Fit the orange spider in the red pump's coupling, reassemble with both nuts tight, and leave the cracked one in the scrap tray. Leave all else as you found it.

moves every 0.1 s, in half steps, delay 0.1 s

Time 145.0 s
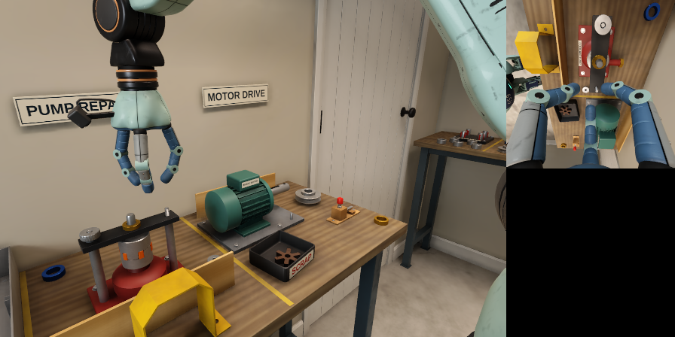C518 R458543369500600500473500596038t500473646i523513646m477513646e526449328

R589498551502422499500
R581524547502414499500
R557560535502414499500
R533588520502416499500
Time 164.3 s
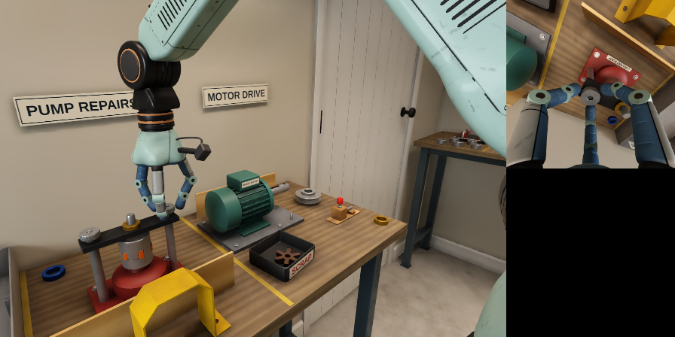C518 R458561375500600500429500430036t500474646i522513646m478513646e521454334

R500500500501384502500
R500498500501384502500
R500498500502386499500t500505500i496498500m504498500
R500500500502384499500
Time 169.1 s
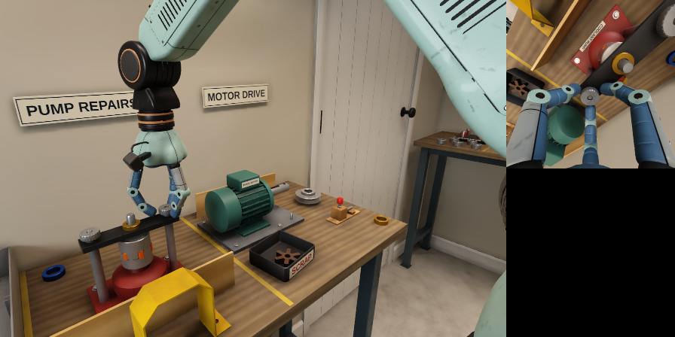C518 R458561376500600500415500552035t500474646i522512646m478513646e521454334

R500500500502382499500m499500501
R500500500500384500500
R500500500500382500500
R500500500501384502500
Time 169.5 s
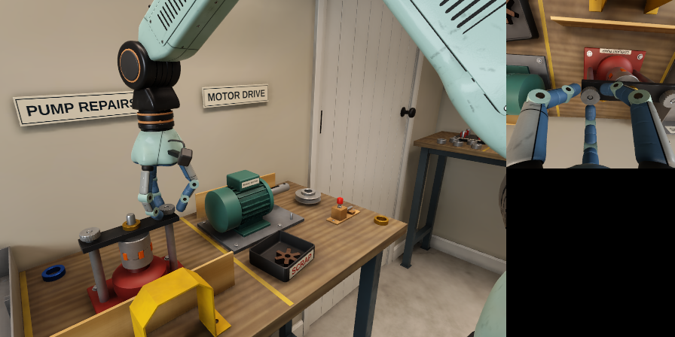C518 R458561376500600500406500467035t500474646i522512646m477513647e521454334

R500500500501386502500
R500500500502384499500
R500500500502382499500
R500500500501382502500
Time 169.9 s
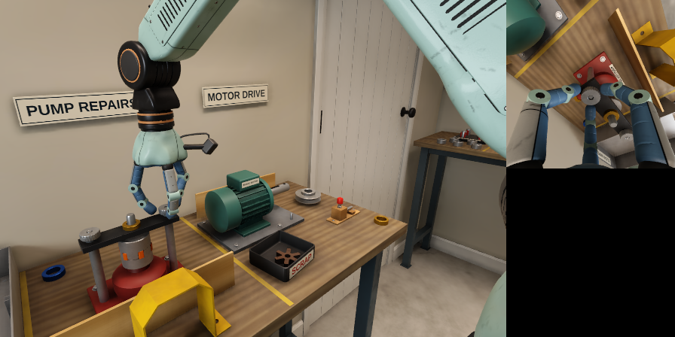C518 R458561376500600500465500406036t500474646i522512646m477513647e521454334

R500500500501384502500t500504501i497498501m505497500
R500500500500384500500
R500500500500392500500t500504500i496498500m505497499
R500500500501432502500t500503499i496498498m505498498
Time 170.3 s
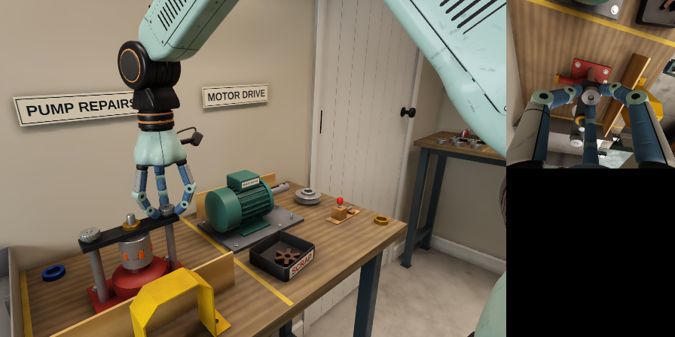C518 R458561376500600500550499413029t500478647i520511647m481511647e521454334

R500500500501476502500t500509496i488493494m512494494
Rt500515493i481489489m520489489
Rt500517492i478487487m523488487
R500500500500508500500m522488487
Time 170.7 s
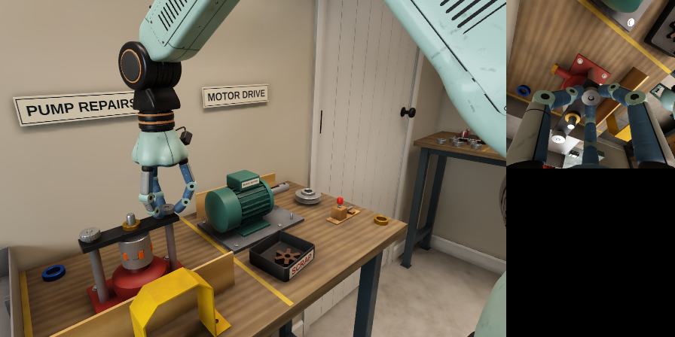C518 R458561376500600500567500426024t500480646i518510646m483509646e521454334

R500498500499550498500
R500498500499594498500
R500500500500614500500
R500500500500616500500
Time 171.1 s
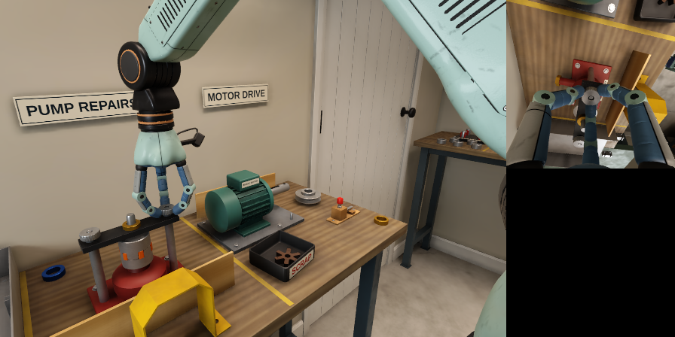C518 R458561376500600500524500403023t500481646i518510646m484510646e521454334

R500498500499614498500
R500498500499616498500
R500500500500618500500
R500500500498618501500t500516492i478489488m520487488
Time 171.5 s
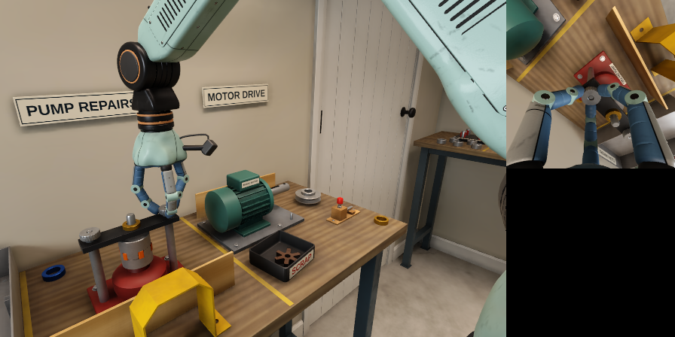C518 R458561376500600500451500413023t500481646i518509646m484510646e520454334

R499498498498616501500
R499498498499618498500
R499500498499618498500
R499500498498618501500
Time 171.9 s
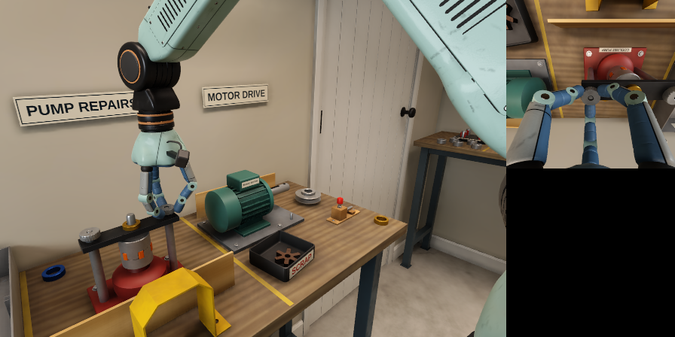C518 R458561376501600500400501495023t500480646i517510646m483509646e521454334

R499498498498616501500
R500498500498616501500
R499500498500616500500
R499500498500618500500
